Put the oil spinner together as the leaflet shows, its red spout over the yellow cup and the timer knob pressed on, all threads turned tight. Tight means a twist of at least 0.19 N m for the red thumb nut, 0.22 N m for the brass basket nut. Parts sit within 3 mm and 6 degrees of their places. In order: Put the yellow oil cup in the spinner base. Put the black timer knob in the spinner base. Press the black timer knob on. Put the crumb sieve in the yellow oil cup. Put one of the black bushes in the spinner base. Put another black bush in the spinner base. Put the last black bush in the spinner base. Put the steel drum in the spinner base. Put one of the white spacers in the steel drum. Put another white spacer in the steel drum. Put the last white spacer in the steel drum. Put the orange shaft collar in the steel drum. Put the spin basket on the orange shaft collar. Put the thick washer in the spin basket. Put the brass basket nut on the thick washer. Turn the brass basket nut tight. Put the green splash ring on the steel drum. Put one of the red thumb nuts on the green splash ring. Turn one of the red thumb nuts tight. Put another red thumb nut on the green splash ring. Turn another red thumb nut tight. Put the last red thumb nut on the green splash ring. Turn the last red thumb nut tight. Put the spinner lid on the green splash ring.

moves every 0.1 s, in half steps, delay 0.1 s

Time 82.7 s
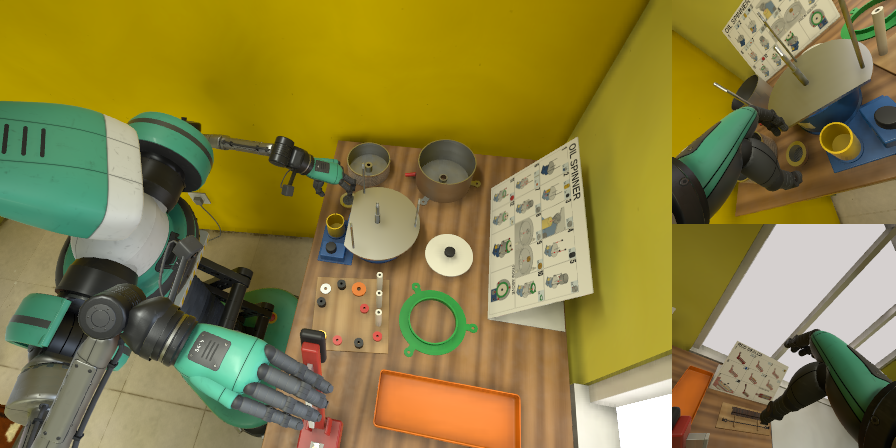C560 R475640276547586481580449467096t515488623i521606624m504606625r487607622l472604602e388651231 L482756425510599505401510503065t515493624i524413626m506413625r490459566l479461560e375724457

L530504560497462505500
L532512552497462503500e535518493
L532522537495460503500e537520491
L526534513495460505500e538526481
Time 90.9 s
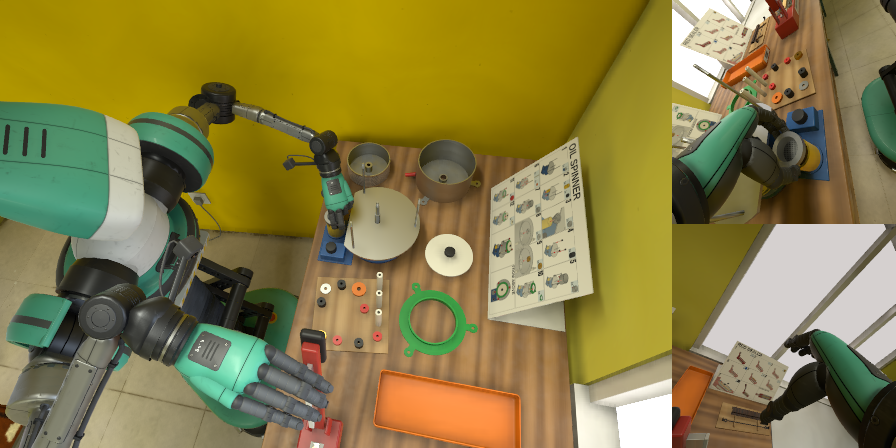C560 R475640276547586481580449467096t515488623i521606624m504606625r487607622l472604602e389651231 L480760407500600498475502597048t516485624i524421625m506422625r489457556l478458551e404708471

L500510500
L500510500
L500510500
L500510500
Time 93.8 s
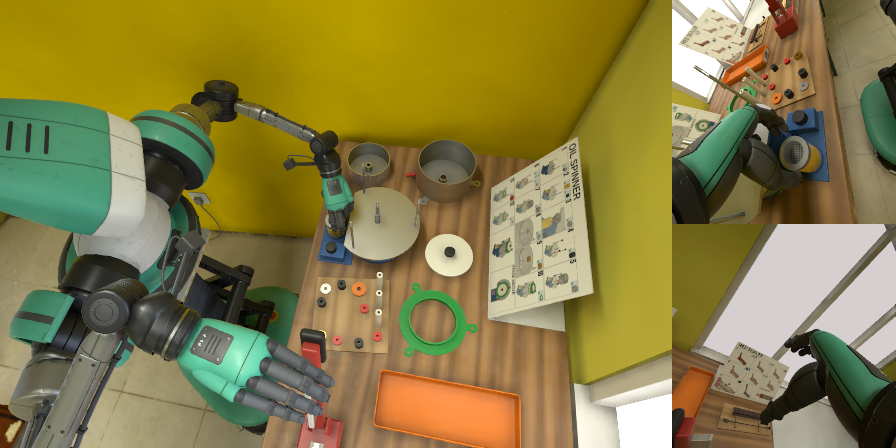C560 R476640278547586481580449467096t515488623i521606624m504606625r487607622l472604602e389651233 L480760407499600499475501597065t515493624i524414625m506413625r490460566l479461560e406708473

L490498475 B501515499
L490500475 B501515499
L490500475 B501515499
L490498475 B502514499
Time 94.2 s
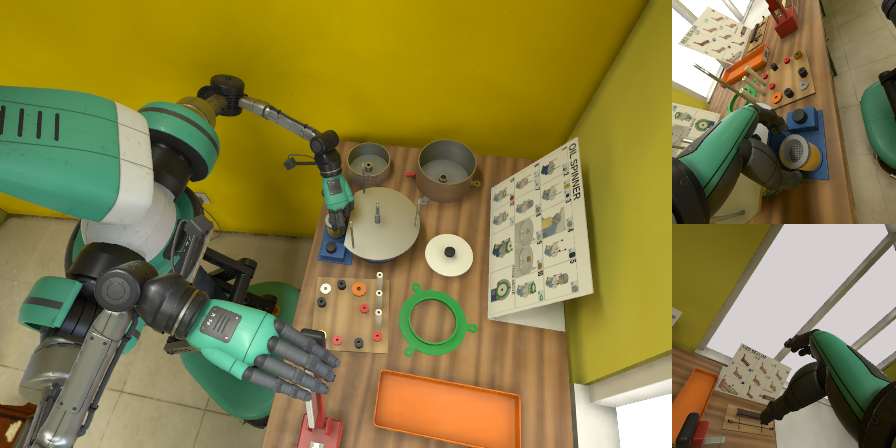C560 R477640284547586481580449467096t515488623i521606624m504606625r487607622l472604602e391651238 L481760407499600499475501597065t515493624i524414625m506413625r490460566l479461560e408708478

L491500477 B501513499
L493500480 B501510499
L496498484 B500508499
L496498493
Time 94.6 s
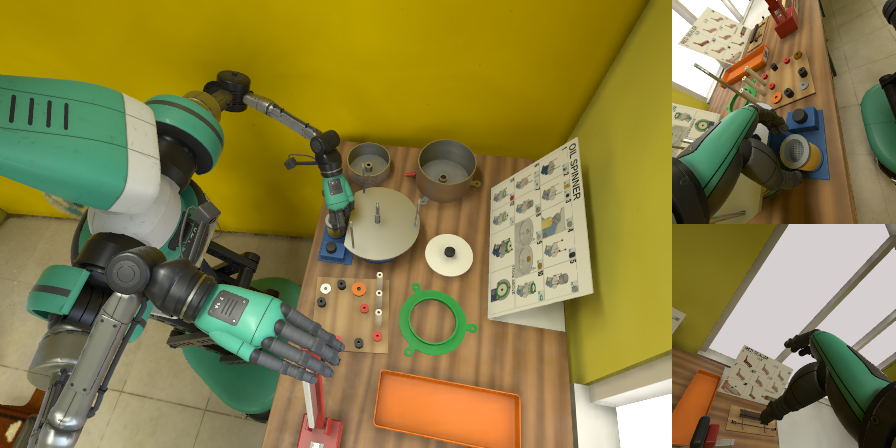C560 R479640288547586480580449467096t515488623i521606624m504606625r487607622l472604602e392651243 L481760407499600499476501597065t515493624i524414625m506413625r490460566l479461560e412709483

hold
hold
hold
L500500500
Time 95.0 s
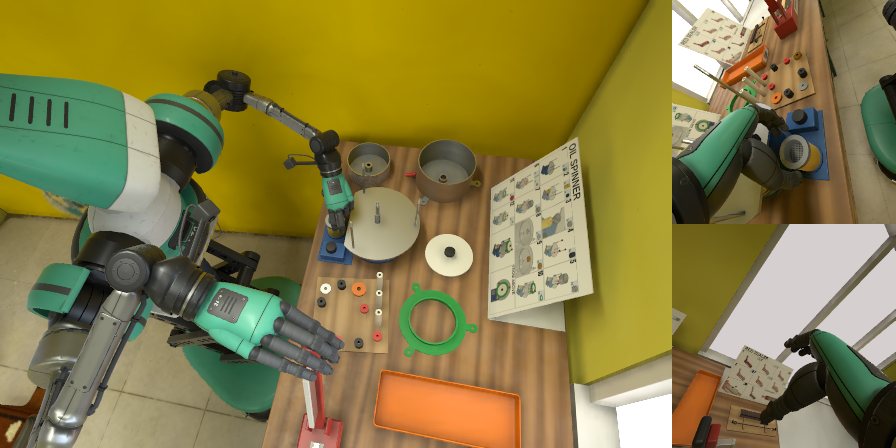C560 R478640288547586481580449467096t515488623i521606624m504606625r487607622l472604602e392651244 L480760407499600499476501597065t515493624i524414625m506413625r490460566l479461560e412709484

hold
hold
hold
hold
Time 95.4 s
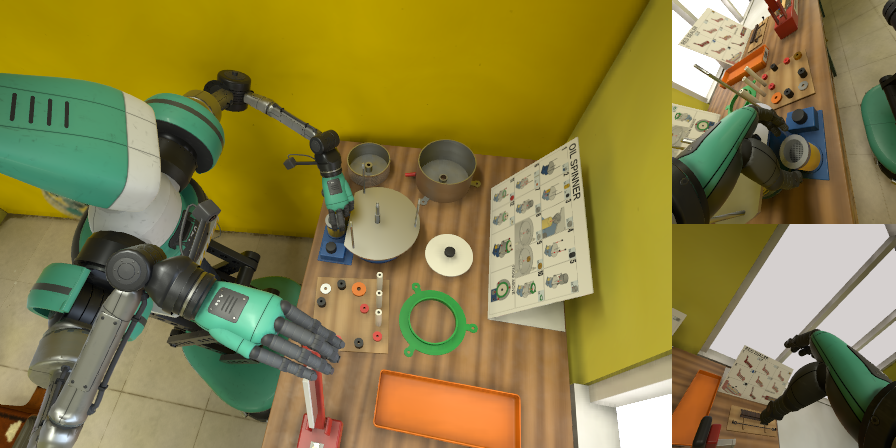C560 R479640289547586481580449467096t515488623i521606624m504606625r487607622l472604602e392651244 L480760407499600499476501597065t515493624i524414625m506413625r490460566l479461560e412709484

Li499499500
Lt500504501i498494501m499511496
Lt500511500i495488500m498530483
Lt501515499i494485499m499538465
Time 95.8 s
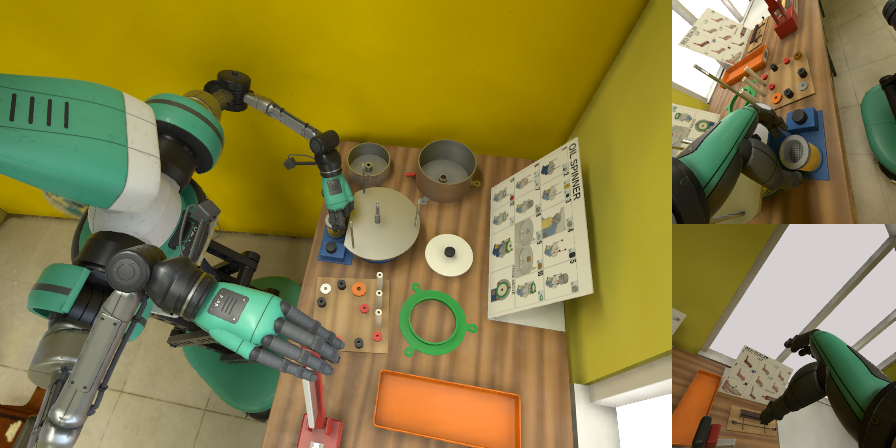C560 R479640289547586481580449467096t515488623i521606624m504606625r487607622l472604602e392651244 L480760407499600499476501597066t515496625i523409626m506421623r490460566l479461560e412709484

Lt500514498i493488498m501528456
hold
Lt500504499i498498499m501503486
Lm500501496
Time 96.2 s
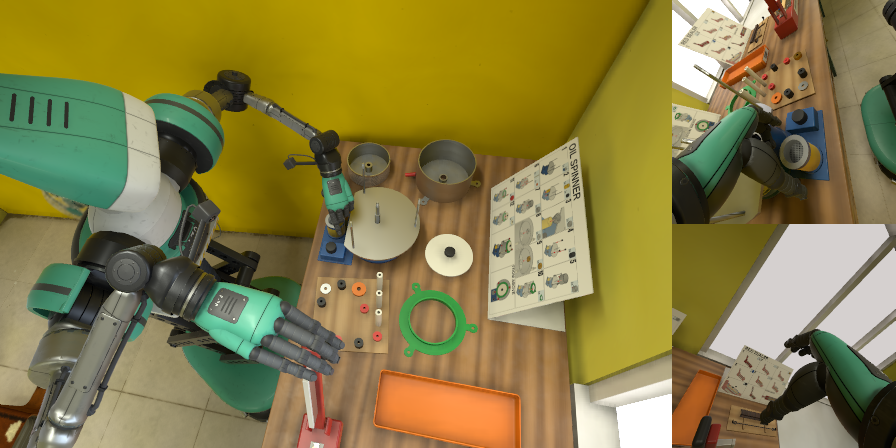C560 R479640289547586481580449467096t515488623i521606624m504606625r487607622l472604602e392651244 L480760407499600499476501597071t515512623i515396624m506456577r490460566l479461560e412709484

hold
Lm500500499
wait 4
L497496497498494501500t500490501i500505501
L494490492498488501500t500484501i500510501
L488484482495478503500t500484501i500512500
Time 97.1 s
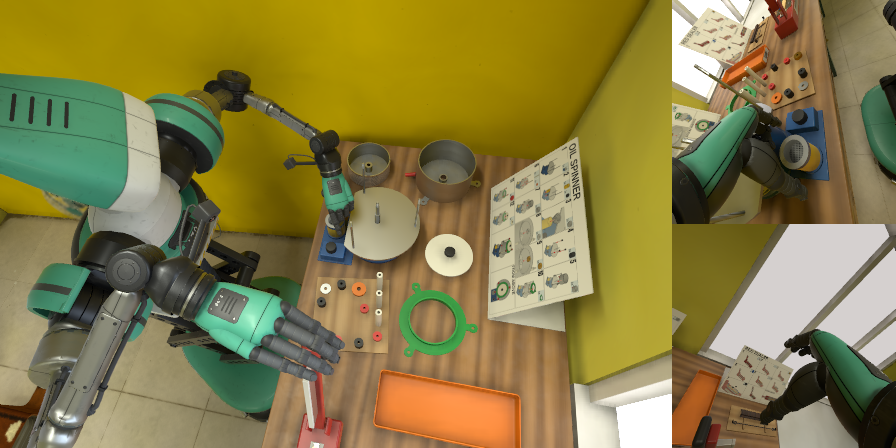C560 R479640289547586481580449467096t515488623i521606624m504606625r487607622l472604602e392651244 L480760407499600499475501597068t515510623i515398625m506456574r490460566l479461560e412709484

L484482473493470504500t500487500i500508499
L482484466490464506500t500486500i500508499
L483488463490462506500t500486500i500512500
L484492459490462506500t500488500i500513500
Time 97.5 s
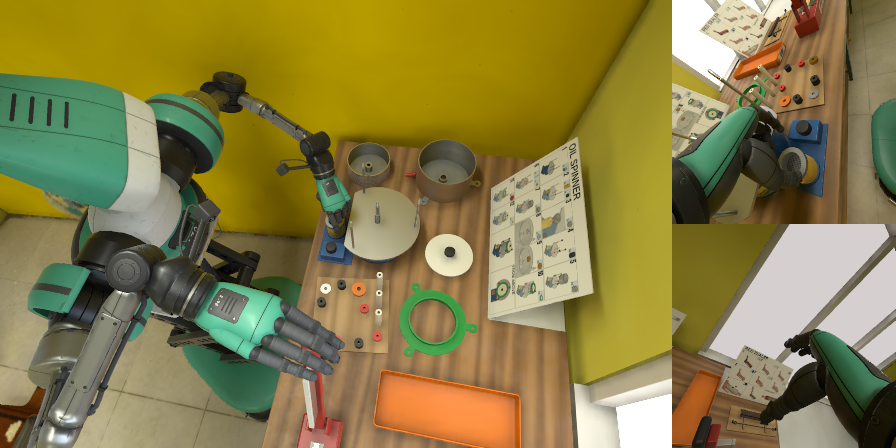C560 R479640289547586481580449467096t515488623i521606624m504606625r487607622l472604602e392651244 L478757402497600494456504590041t515490624i515412625m506456574r490460566l479461560e408711483

L487496455490462508500t500492500i500512500
L491496454488462505500t500501500i500502500
L493498455488462505500t501494499i501507499m500500498r500500498l500500498
L495500455490462506500t500499500i500504500m501500500r499500500l501500500
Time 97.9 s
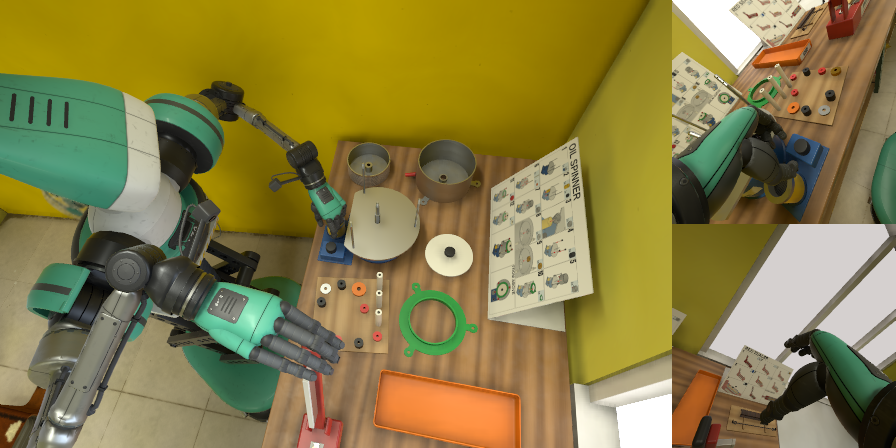C560 R479640289547586481580449467096t515488623i521606624m504606625r487607622l472604602e392651244 L475756393495599485434508575023t515479624i515425625m506456574r490460566l479461560e405717480

L497502454490462506500t500497500i500504500m501500500l501500500
L499504454490460506500t500491498i500509498m500500498r500500498l500500499
L503506455490460506500t500499500i500501500m499500500r500500501l500500501
L505506456490462506500t500495499i500505499m499500499r500500499l500500499
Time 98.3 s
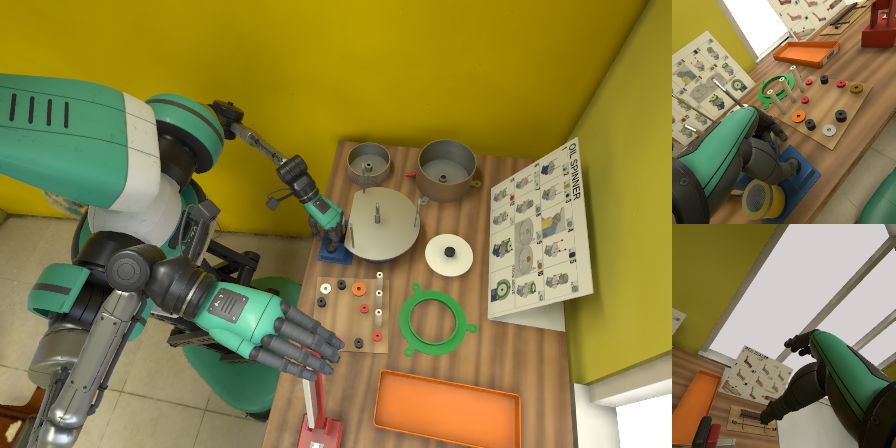C560 R479640289547586481580449467096t515488623i521606624m504606625r487607622l472604602e392651244 L475756384496597477416509554016t515475624i516431625m507456573r490460565l479461559e402728471

L507508456490462506500t499505501i499495501m500500502r500500502l500500501
L511512457490462506500t500504501r500500501
L513514458490462506500
L514516460490462506500
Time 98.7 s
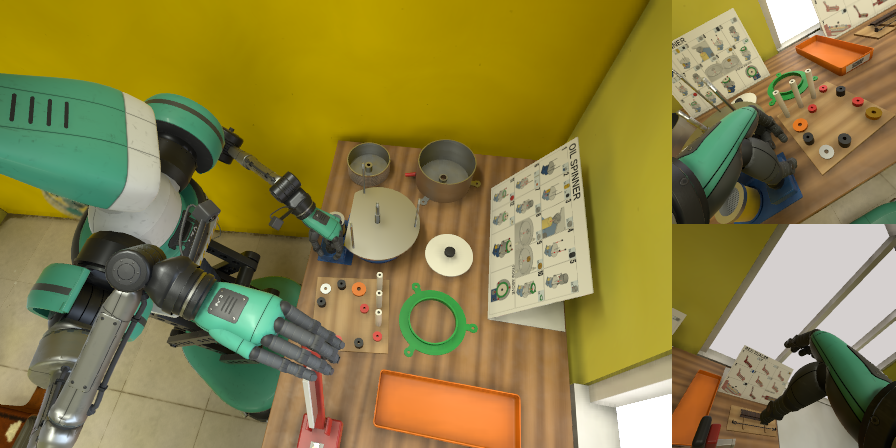C560 R479640289547586481580449467096t515488623i521606624m504606625r487607622l472604602e392651244 L477758374499595469404508528017t515475624i515430625m506457574r490460566l478461559e399739458

L516520463490460506500t500501500
L517524465490460506500
L516528469490462506500
L514532477490464506500
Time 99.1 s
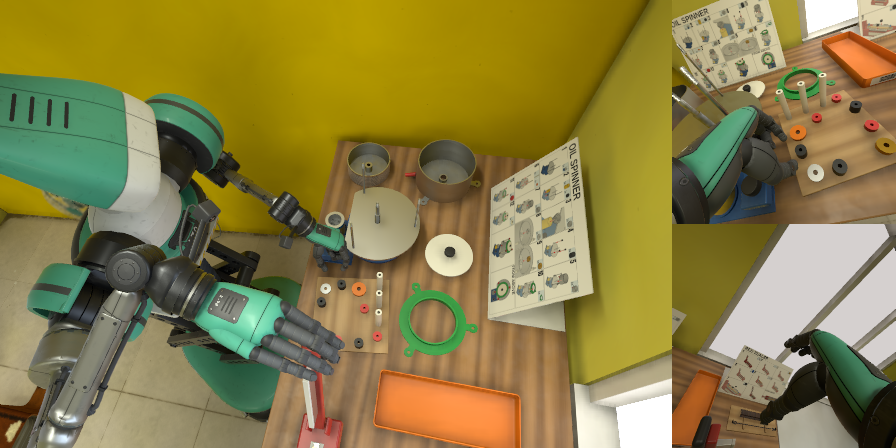C560 R479640289547586481580449467096t515488623i521606624m504606625r487607622l472604602e392651244 L480762366504593463400504501019t515477624i515429625m506456574r490460566l478461560e395746442

L513534483491468504500e489508464
L509530490493476502500e501502488
L505522495498486501500e506500501
Le503500503
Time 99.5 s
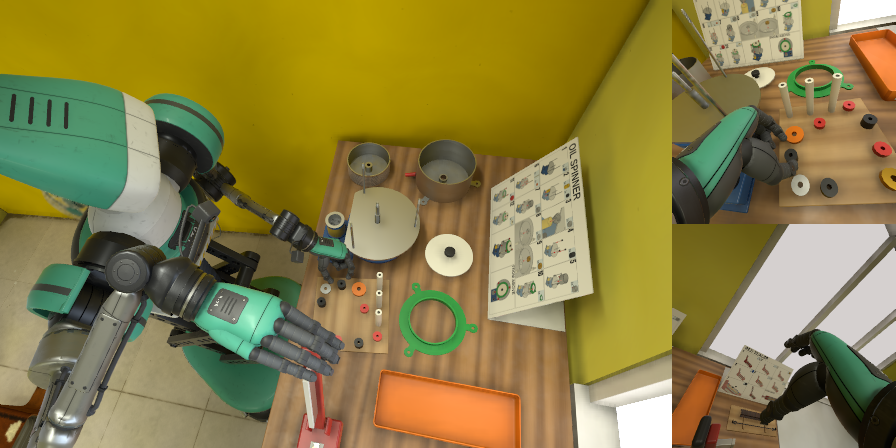C560 R479640288547586481580449467096t515488623i521606624m504606625r487607622l472604602e392651244 L483768362509590458402500479019t515477624i515429625m506456574r490460566l478461560e393748434

L500504500500498500500
hold
hold
hold
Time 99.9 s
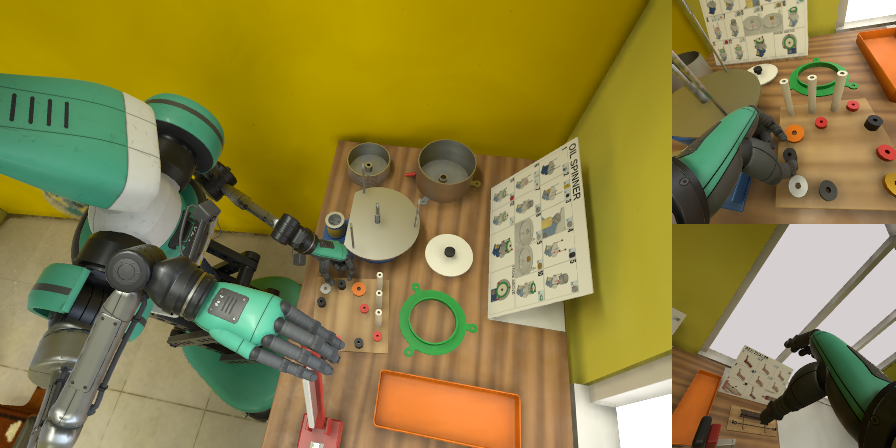C560 R479640289547586481580449467096t515488623i521606624m504606625r487607622l472604602e392651244 L484770362510590458403500476019t515477624i515429625m506456574r490460566l478461560e394748434

L500512502
L500526502
L500534502
L501532502
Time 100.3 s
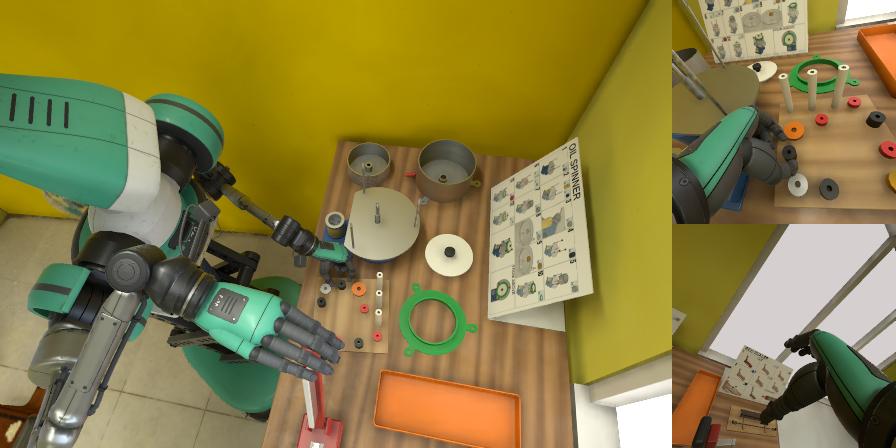C560 R479640289547586481580449467096t515488623i521606624m504606625r487607622l472604602e392651244 L484773362510590458403500476019t515477624i515429625m506456574r490460566l478461560e393748435

L501520502
hold
L500500500
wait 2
Lt500495500i500504500
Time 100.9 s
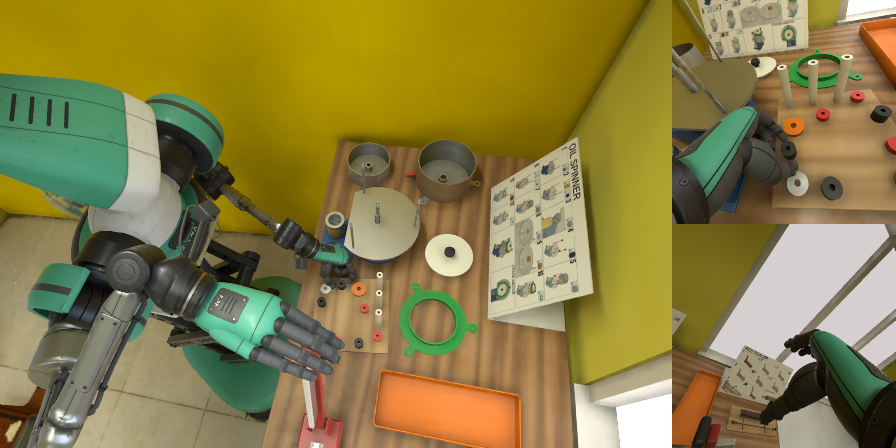C560 R479640289547586481580449467096t515488623i521606624m504606625r487607622l472604602e392651244 L484777362510590458403500476019t515477624i515429625m506456574r490460566l478461560e392748435

hold
Li500504500
Lt500496500i500504500
Lt500496500i500504500
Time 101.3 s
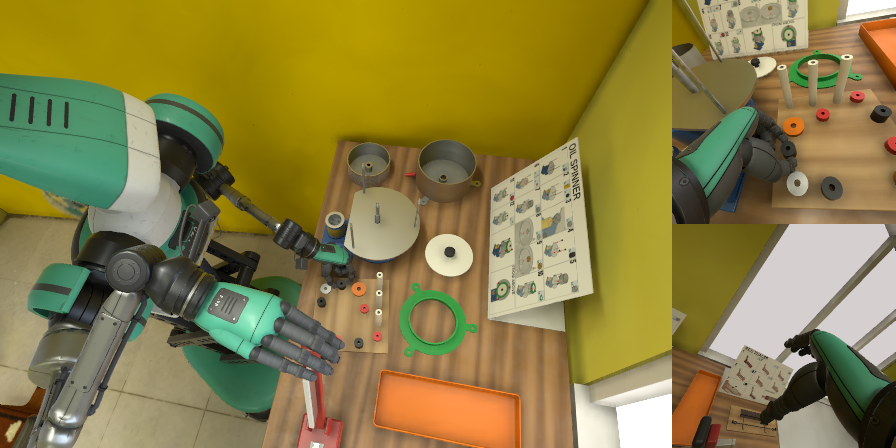C560 R479640289547586481580449467096t515488623i521606624m504606625r487607622l472604602e392651244 L484776362510590458403500476013t515472624i515433625m506457574r490460566l478461560e392748435

Lt500496500i500504500
Lt500500499i500501500
Lt500494498i501507498m500500499r500500499l500500499
Lt501487496i502513496m500500497r500500497l501500497
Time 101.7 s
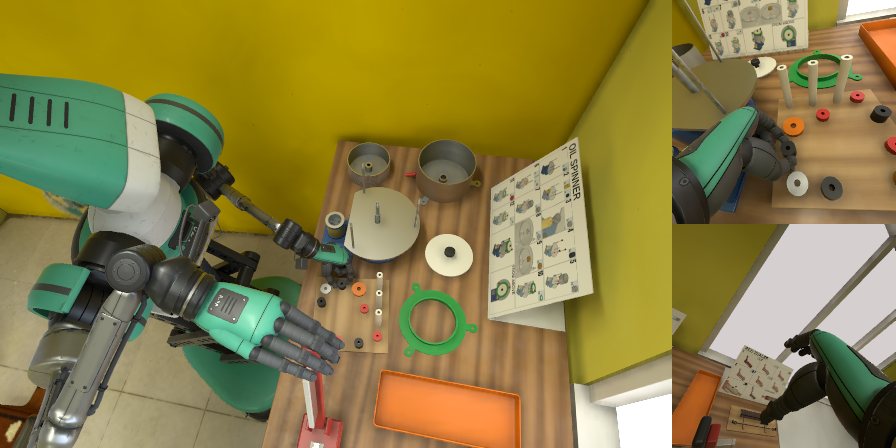C560 R479640289547586481580449467096t515488623i521606624m504606625r487607622l472604602e392651244 L484776362510590458403500476010t515471624i515435626m506457574r490460566l478461560e392748435

Lt501484495i502516495
L500494500m500500497r500500497l501499497
L500484500t501484495m500500497r500500497l501499497
L500478500m500500497
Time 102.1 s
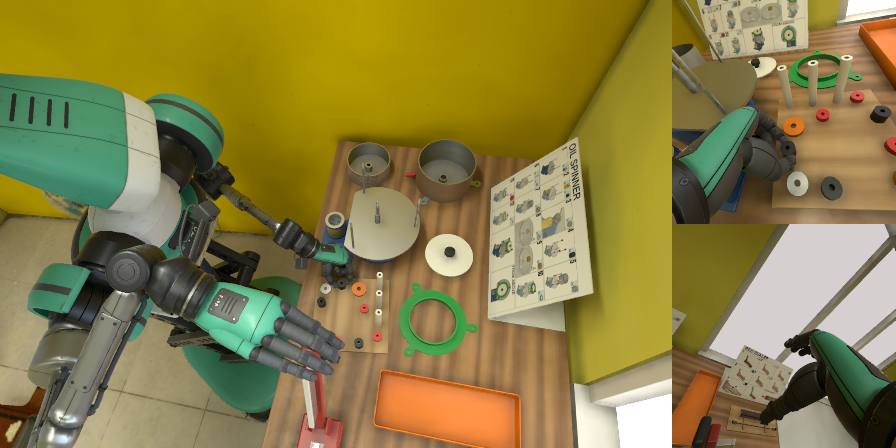C560 R479640289547586481580449467096t515488623i521606624m504606625r487607622l472604602e392651244 L484776362510590458403500476007t516469624i515437625m507456571r490460562l479460556e392748435

L500476500m500500497r500500497l500500498
L500480500m500500497l500500498
L500488500i503515495m500500497r500499497l500500498
hold
